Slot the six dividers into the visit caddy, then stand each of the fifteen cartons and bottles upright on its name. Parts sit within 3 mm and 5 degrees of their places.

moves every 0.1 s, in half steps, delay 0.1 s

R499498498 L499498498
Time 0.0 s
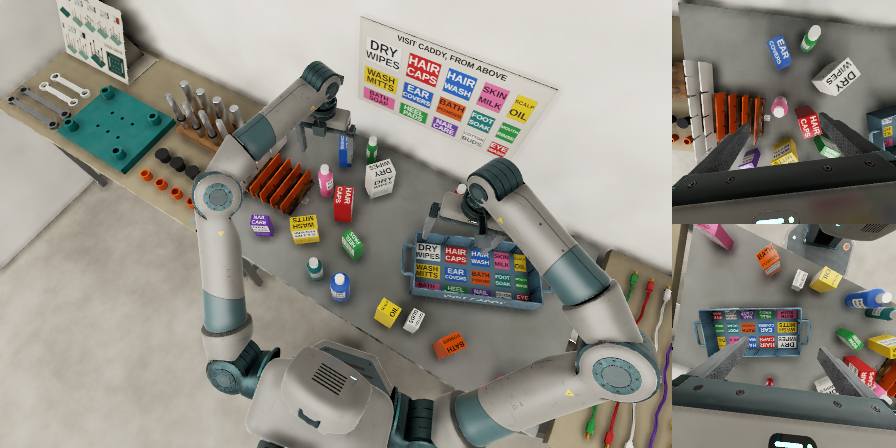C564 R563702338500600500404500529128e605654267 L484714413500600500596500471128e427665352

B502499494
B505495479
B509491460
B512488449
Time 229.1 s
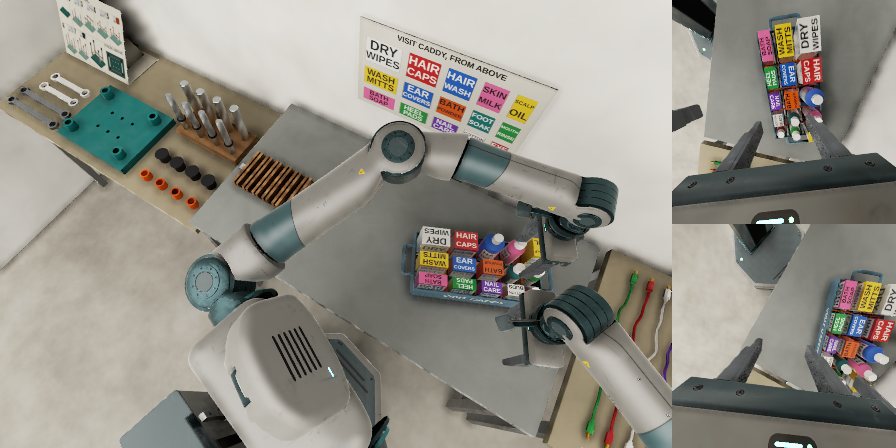C564 R585705282500600500513500599080e623653209 L603704330500600500513500599080e521638357

hold
hold
hold
hold
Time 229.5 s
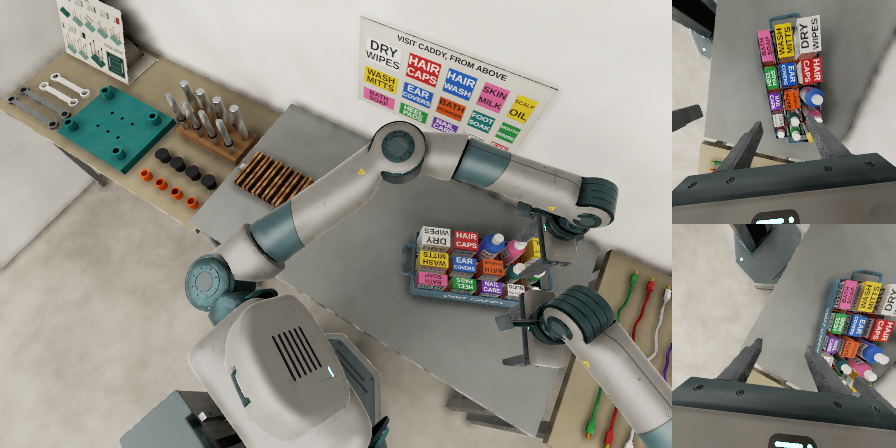C564 R585705282500600500513500599080e623653209 L603704330500600500513500599080e521638357

done
